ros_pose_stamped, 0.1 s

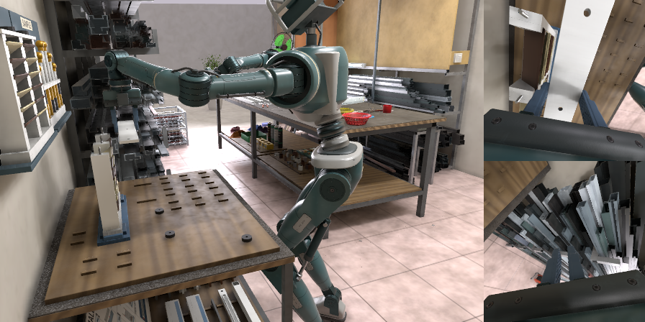R 557 -71 354, 80 17 -57, 56 11 82, 13. L 536 425 308, 0 0 -100, -74 -67 0, 52. Base. Camera -245 1321 532, 37 -88 -30, -92 -38 -3
right_pose: {position: {x: 0.5572, y: -0.0706, z: 0.3541}, orientation: {x: 0.561, y: 0.687, z: 0.360, w: 0.289}}
right_gripper: {position: 0.0130}
left_pose: {position: {x: 0.5357, y: 0.4252, z: 0.3075}, orientation: {x: 0.913, y: -0.407, z: 0.002, w: 0.001}}
left_gripper: {position: 0.0516}
base: {forward: 0.0000, left: 0.0000, turn_left: 0.000}

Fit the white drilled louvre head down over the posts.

right_pose: {position: {x: 0.5574, y: -0.0708, z: 0.3542}, orientation: {x: 0.561, y: 0.687, z: 0.360, w: 0.289}}
left_pose: {position: {x: 0.5276, y: 0.4376, z: 0.3155}, orientation: {x: 0.913, y: -0.407, z: 0.000, w: 0.000}}
left_gripper: {position: 0.0395}
